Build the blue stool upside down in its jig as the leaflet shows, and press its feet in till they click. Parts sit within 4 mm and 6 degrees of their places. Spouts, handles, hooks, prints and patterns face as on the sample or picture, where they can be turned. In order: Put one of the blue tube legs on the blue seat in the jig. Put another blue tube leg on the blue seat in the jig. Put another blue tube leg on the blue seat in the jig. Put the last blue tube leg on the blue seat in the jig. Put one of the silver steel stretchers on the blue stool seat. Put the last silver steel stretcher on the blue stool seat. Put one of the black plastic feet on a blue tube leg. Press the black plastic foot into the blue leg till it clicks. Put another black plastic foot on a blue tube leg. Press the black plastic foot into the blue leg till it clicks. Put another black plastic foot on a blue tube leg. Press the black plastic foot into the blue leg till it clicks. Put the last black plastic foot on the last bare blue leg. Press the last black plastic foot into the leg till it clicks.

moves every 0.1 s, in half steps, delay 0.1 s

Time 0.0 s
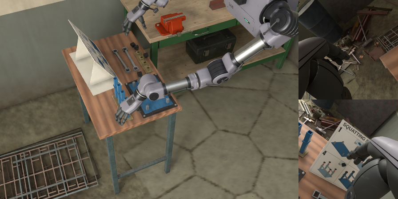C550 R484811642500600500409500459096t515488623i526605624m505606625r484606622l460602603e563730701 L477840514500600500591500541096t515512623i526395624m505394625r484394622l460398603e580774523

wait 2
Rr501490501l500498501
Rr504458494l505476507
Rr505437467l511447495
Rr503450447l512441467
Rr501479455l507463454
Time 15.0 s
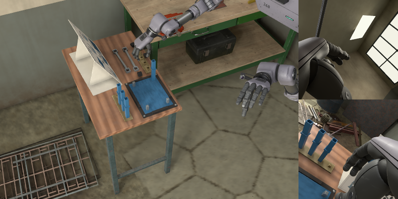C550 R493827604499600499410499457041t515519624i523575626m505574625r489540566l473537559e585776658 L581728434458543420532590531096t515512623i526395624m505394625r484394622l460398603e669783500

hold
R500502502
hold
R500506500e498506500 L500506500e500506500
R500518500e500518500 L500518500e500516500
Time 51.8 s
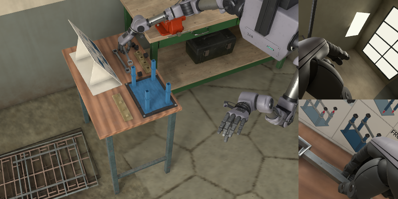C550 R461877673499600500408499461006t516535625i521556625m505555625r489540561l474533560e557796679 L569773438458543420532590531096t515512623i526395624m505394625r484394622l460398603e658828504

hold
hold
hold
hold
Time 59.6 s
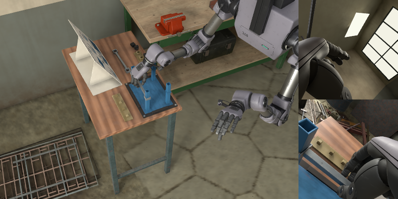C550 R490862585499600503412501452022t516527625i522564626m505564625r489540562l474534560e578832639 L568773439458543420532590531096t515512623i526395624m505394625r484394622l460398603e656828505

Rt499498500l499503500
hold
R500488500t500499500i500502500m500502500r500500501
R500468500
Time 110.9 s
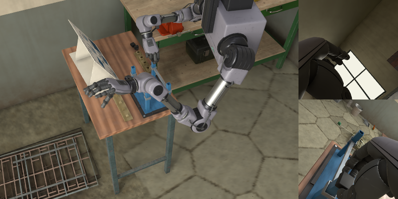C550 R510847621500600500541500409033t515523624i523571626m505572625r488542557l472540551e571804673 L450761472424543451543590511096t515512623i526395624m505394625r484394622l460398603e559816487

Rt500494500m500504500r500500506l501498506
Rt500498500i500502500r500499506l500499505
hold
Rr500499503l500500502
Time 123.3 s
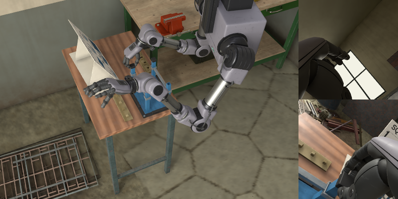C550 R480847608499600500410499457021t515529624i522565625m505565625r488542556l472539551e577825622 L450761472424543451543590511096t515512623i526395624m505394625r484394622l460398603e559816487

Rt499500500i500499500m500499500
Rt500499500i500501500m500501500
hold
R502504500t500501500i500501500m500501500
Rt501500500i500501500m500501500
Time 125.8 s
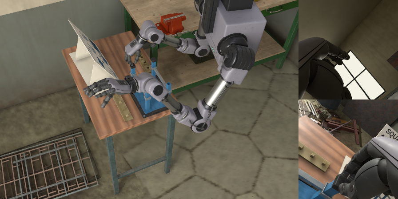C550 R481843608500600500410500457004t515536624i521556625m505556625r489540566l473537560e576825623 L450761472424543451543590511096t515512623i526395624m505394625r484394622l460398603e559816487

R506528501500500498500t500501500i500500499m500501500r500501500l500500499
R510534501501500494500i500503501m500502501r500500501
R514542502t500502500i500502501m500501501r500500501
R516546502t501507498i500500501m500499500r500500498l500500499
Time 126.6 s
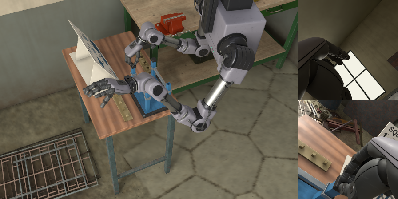C550 R481844608500600500410500457001t515535624i521551623m505551623r489540562l473537556e577825623 L449761472424543451543590511096t515512623i526395624m505394625r484394622l460398603e559816487

R514534502503500496500t501511497i500502501m500501500
R504512501502500500500t501500499i501511502m500511502r500500501l500500501
R500490500t500485501i502520503m500520503r500500504l500500504
R500470502t500478501i502524502m500524502r500500505l500500504
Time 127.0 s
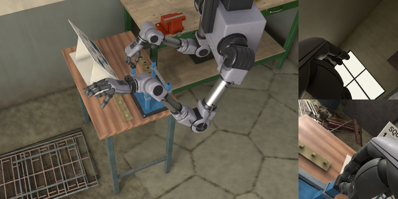C550 R481842608500600500410500457022t515529624i522565625m505566625r489540563l473537558e576825623 L450761472424543451543589511096t515512623i526395624m505394625r484394622l460398603e559816487

R498464500i502520501m500519501
Rt500491500i501509500m500509500l500500501
R502496500
hold
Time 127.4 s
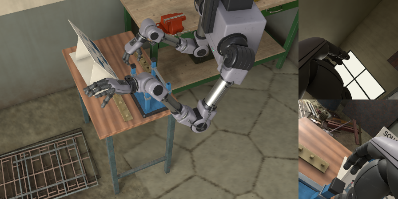C550 R481839608500600500410500457048t515515625i523579625m505579626r489540566l473537559e574825622 L450761472424543451543590511096t515512623i526395624m505394625r484394622l460398603e559816487

R500500500500500502500
hold
hold
R499486506t500501500i500499500m500499500
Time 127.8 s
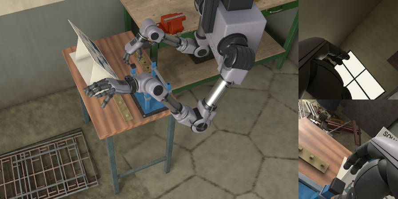C550 R481839608499600500410499457049t515515625i523579625m505579626r489540566l473537559e575825622 L450761472424543451543590511096t515512623i526395624m505394625r484394622l460398603e559816487

R500474514
R500480532498500500500
R500502548
R503524571496500497500
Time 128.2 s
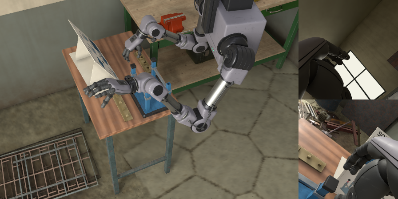C550 R481836614499600500410499457047t515516625i523578625m505578626r489540566l473537559e574822637 L450761472424543451543590511096t515512623i526395624m505394625r484394622l460398603e559816487

R503538585494500497500
R503544595492502497500
R501546595492502497500
R501548597492502497500
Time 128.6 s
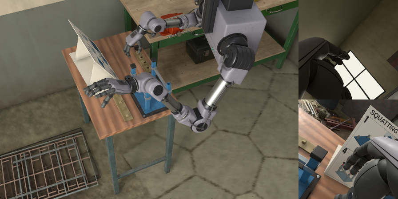C550 R482844632502600495409500458047t515516625i523578625m505578626r489540566l473537559e578802675 L450761472424543451543589511096t515512623i526395624m505394625r484394622l460398603e559816487

R501548601492502497500
R501546599494500497500
R501546597494500497500
R501546597494502499500
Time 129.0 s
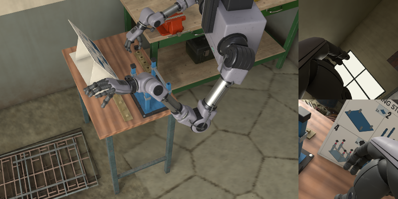C550 R482855656505599490409500458047t515516625i523578625m505578625r489540566l473537559e575780692 L450761472424543451543590511096t515512623i526395624m505394625r484394622l460398603e559816487

R501546599494502499500
R503548601494502497500
R501548599495502495500
R501546597494502497500
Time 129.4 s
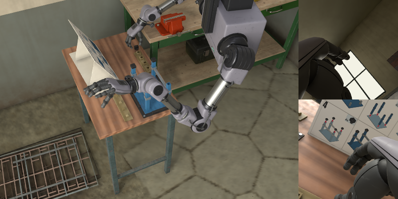C550 R482864674506599486408500460047t515516625i523578625m505578625r489540566l473537559e571775694 L450761472424543451543590511096t515512623i526395624m505394625r484394622l460398603e559816487

R501546595492502497500
R502544589
R502542573496500497500
R504540547
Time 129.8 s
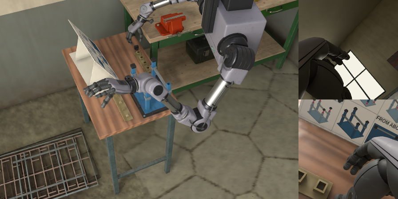C550 R482873692508598481408500461047t515516625i523578625m505578625r489540566l473537559e564784689 L450761472424543451543590511096t515512623i526395624m505394625r484394622l460398603e559816487

R501536524
R501524510
hold
hold
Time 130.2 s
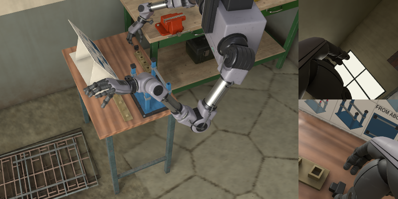C550 R482878695508598481408500460047t515516625i523578625m505578625r489540566l473537559e561789685 L450761472424543451543590511096t515512623i526395624m505394625r484394622l460398603e559816487

hold
R502532500t500502500i500498500m500498500
R502562500t500505500i499495500m500494500
R501556494t500509500i499492500m500491500
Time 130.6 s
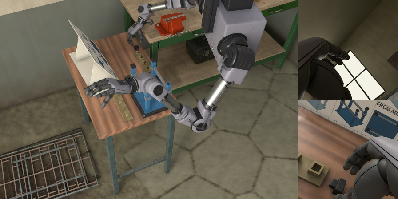C550 R483885696508598481408500461043t515518625i523576625m505575626r489540566l473537559e557793681 L450761472424543451543590511096t515512623i526395624m505394625r484394622l460398603e559816487

R499528496t500511500i499490500m500490500
Rt500511500i499489500m500490500
Rt500510500i499494500m500494500
R500500500t500501499i500499499m500499499
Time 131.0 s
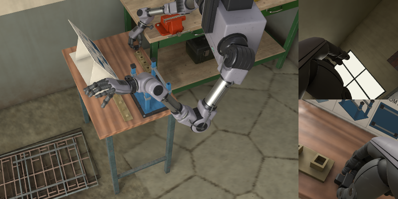C550 R483888695508598482408500460023t515527625i522566626m505565626r489540566l473537559e555795679 L450761472424543451543590511096t515512623i526395624m505394625r484394622l460398603e559816487

Rt501513496i500494498m500494497r500500499l500500499
Rt503525490i499487496m500488494r500500497l500500497
Rt504534486i499483494m500484493
Rt503532487m500484493r500500497l500500497
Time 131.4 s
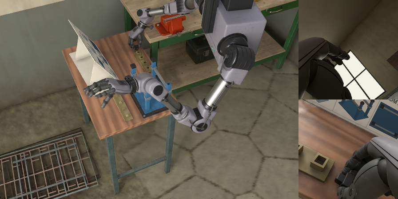C550 R483888695508598482408500460020t516530624i522565625m505565625r489540563l473537557e555795679 L450761472424543451543590511096t515512623i526395624m505394625r484394622l460398603e559816487

Ri499483494m500483492r500500497l500500498
Rt504530488i500503500m500482492l500500498
Ri501506499
Ri501506499m500481492
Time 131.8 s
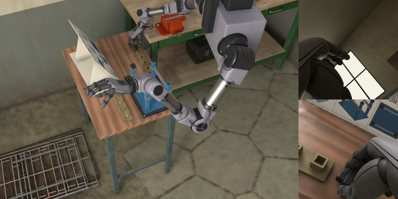C550 R483888695508598482408500460018t518534623i522567625m505567626r489540560l473537554e555795679 L450761472424543451543590511096t515512623i526395624m505394625r484394622l460398603e559816487

Rt500525489i501506499m500479491
Rt498523490i501507499
Ri501508499
Rt497522490i501508500
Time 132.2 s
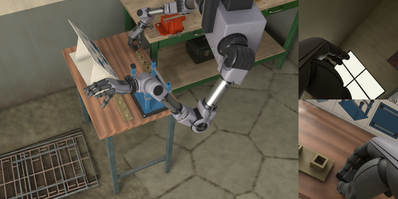C550 R483888695508598482408500460021t520536623i523576623m505568626r489540560l473537554e555795679 L450761472424543451543590511096t515512623i526395624m505394625r484394622l460398603e559816487

hold
hold
hold
R500482498
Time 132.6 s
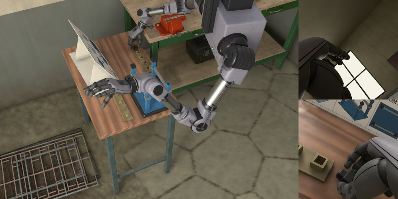C550 R483888695508598482408500460024t519536623i524581623m505568626r489540560l473537554e555795679 L450761472424543451543590511096t515512623i526395624m505394625r484394622l460398603e559816487

R499460496504500501500
R498446484514498504500
R497446465523494507500
R496446453531492510500
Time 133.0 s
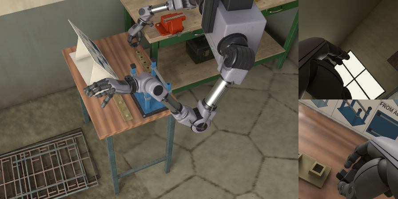C550 R482878693506599491409502459024t518536622i524581623m505569627r489540560l473537554e566788687 L450761472424543451543590511096t515512623i526395624m505394625r484394622l460398603e559816487

R493446451535492513500
R493446451535492513500
R492448453533492512500
R494448455533492512500
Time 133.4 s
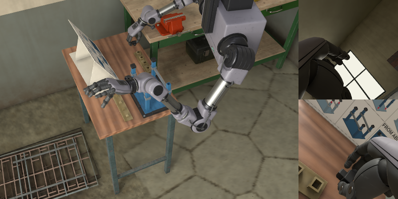C550 R481867683497599517411505454024t518536622i524581623m505569627r489540560l473537554e576782691 L450761472424543451543590511096t515512623i526395624m505394625r484394622l460398603e559816487

R494450457535492513500
R494450457537492513500
R493452459537492513500
R493450459537492513500
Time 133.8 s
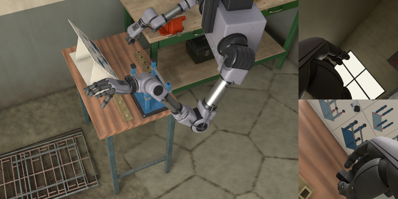C550 R479856675487591540413509451024t518536622i524581623m505569627r489540560l473537554e581786688 L450761472424543451543590511096t515512623i526395624m505394625r484394622l460398603e559816487

R493450459537492513500
R493450459537492513500
R495450459537492511500
R495450459535494511500
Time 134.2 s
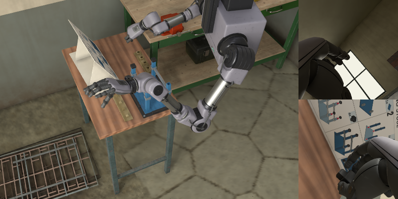C550 R478845667476576561415515449024t518536622i524581623m505569627r489540560l473537554e586800675 L450761472424543451543590511096t515512623i526395624m505394625r484394622l460398603e559816487

R493450459533494510500
R495458463525494507500
R496466473514496504500
R498480486
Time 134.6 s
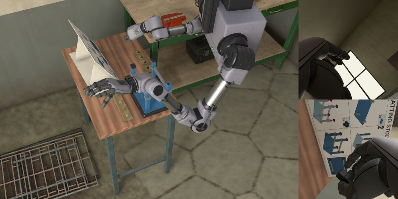C550 R476835660470562572416519449024t518536622i524581623m505569627r489540560l473537554e587813658 L450761472424543451543590511096t515512623i526395624m505394625r484394622l460398603e559816487

R499494496
hold
hold
hold
B497505500
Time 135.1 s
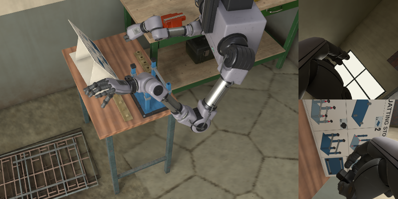C550 R476834659470562572416519449024t518536622i524581623m505569627r489540560l473537554e586814657 L450761472424543451543590511096t515512623i526395624m505394625r484394622l460398603e559816487

B492513500
B486523500
B482531500
B477539501
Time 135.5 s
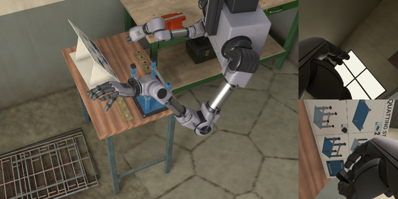C550 R484834650470562572416519449024t518536622i524581623m505569627r489540560l473537554e593814649 L457761463424543451543590511096t515512623i526395624m505394625r484394622l460398603e565816479

B473546501
B470552500
B468556500
B466559500
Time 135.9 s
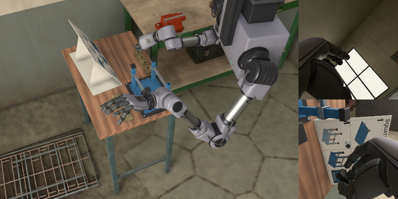C550 R500834631469562572416519449024t518536622i524581623m505569627r489540560l473537554e608814631 L474761444424543451543590511096t515512623i526395624m505394625r484394622l460398603e581816461

B464561500
B465559500
B467557501
B469554501
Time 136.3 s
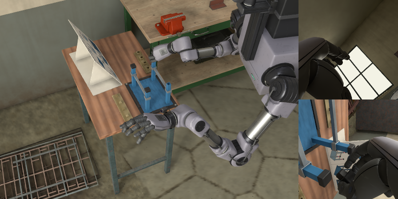C550 R517834611469562572416519449024t518536622i524581623m505569627r489540560l473537554e627814609 L491761424424543451543590511096t515512623i526395624m505394625r484394622l460398603e600816438

R500500500 B471550500
B474543500
B479536500
B484528500
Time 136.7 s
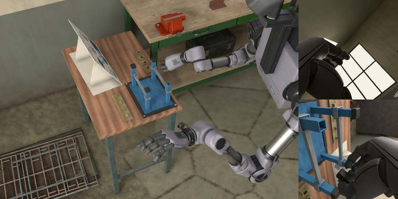C550 R532835594469562572416519448024t518536622i524581623m505569627r489540560l473537554e641814592 L505761407424543451543589511096t515512623i526395624m505394625r484394622l460398603e614816422

B489519500
B494510500
hold
hold
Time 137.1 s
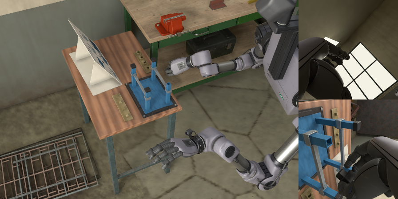C550 R536835589469562572416519448024t518536622i524581623m505569627r489540560l473537554e645814587 L509761402424543451543590511096t515512623i526395624m505394625r484394622l460398603e618816417

hold
hold
hold
hold
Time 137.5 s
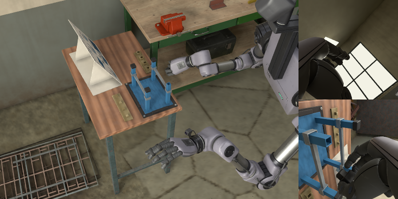C550 R535834590469562572416519448024t518536622i524581623m505569627r489540560l473537554e645814588 L509761403424543451543590511096t515512623i526395624m505394625r484394622l460398603e618816417

hold
R499498492506498503500
R496498481514498504500
R496506469521496507500
R495516465527494510500
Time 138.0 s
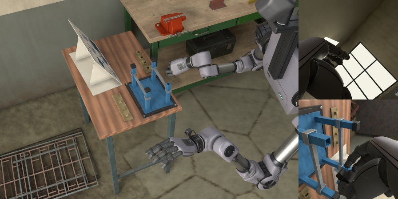C550 R534834587466555577417521449024t518536622i524581623m505569627r489540560l473537554e646819576 L509761402424543451543590511096t515512623i526395624m505394625r484394622l460398603e618816417

R497520463531494510500
R497520463533494510500
R495520463533494510500
R494524467531492510500
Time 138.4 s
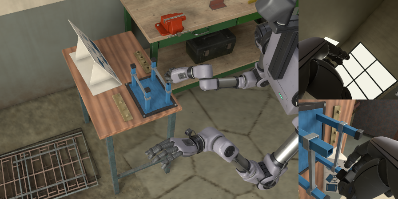C550 R533837580460536585417526450024t518536622i524581623m505569627r489540560l473537554e650823556 L509761402424543451543590511096t515512623i526395624m505394625r484394622l460398603e618816417

R497526475525494507500
R498528486518496504500
R499518494508496503500
R498506500502498502500
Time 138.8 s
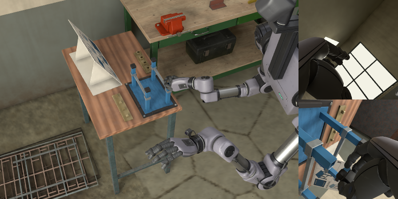C550 R533842575456520588417530452024t518536622i524581623m505569627r489540560l473537554e652823553 L509761402424543451543590511096t515512623i526395624m505394625r484394622l460398603e618816417

R500500502
hold
hold
hold
R502506502501494504500
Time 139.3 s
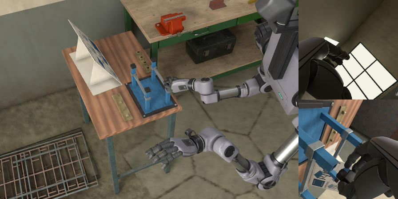C550 R533842575456519587417529452024t518536622i524581623m505569627r489540560l473537554e652823553 L509761402424543451543590511096t515512623i526395624m505394625r484394622l460398603e618816417

R504514501503488506500
R504516503501490504500
R500514500
R498512500500498500500
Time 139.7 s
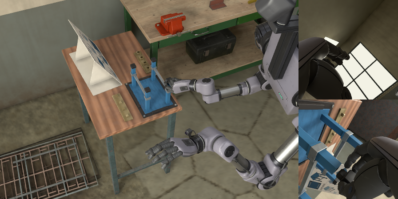C550 R533844575450517585420527447024t518536622i524581623m505569627r489540560l473537554e654822557 L509761403424543451543589511096t515512623i526395624m505394625r484394622l460398603e618816417

R500514500
hold
R500504500
hold
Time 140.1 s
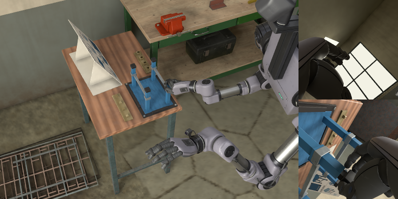C550 R533847575450517585420527447024t518536622i524581623m505569627r489540560l473537554e654821558 L509761402424543451543590511096t515512623i526395624m505394625r484394622l460398603e618816417

hold
R500506500
R500510500
R500508500
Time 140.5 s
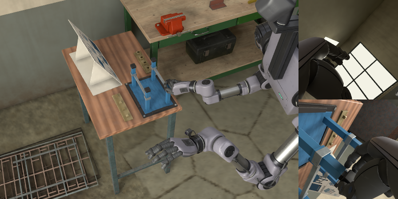C550 R533848575450517585420527447024t518536622i524581623m505569627r489540560l473537554e654821558 L509761402424543451543590511096t515512623i526395624m505394625r484394622l460398603e618816417

hold
hold
Rt493501498i500501501m500496498
Rt490484499m500509500
